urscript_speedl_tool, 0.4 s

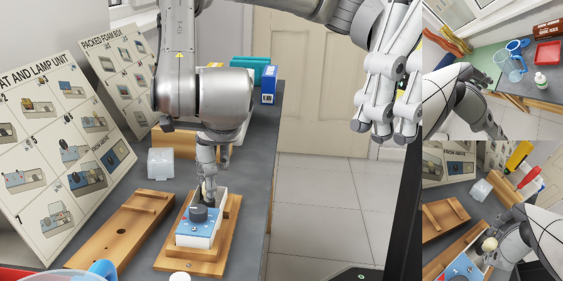R -4 376 702, 1 100 -1, -9 1 100, 31, tips 15 27 134, 26 74 135, 7 74 135, -11 43 71. L 169 104 333, 0 100 0, 82 0 57, 104, tips 9 10 133, 25 -112 135, 6 -113 135, -11 -113 131. Base. Camera 443, 0 38 93, 100 0 0

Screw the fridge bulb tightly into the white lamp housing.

speedl(in_tool([0.001, 0.001, 0.001, 0.00, 0.00, -2.18]), a=5) # right
rq_move(178) # right
set_thumb([0.000, 0.000, 0.000]) # right
set_index([0.000, 0.000, 0.000]) # right
set_middle([0.000, 0.000, 0.000]) # right
set_ring([0.000, 0.000, 0.000]) # right
speedl(in_tool([0.000, 0.000, 0.000, 0.00, 0.00, 0.00]), a=5) # left
rq_move(0) # left
set_thumb([0.000, 0.000, 0.000]) # left
set_index([0.000, 0.000, 0.000]) # left
set_middle([0.000, 0.000, 0.000]) # left
set_ring([0.000, 0.000, 0.000]) # left
set_base([0.000, 0.000, 0.000])
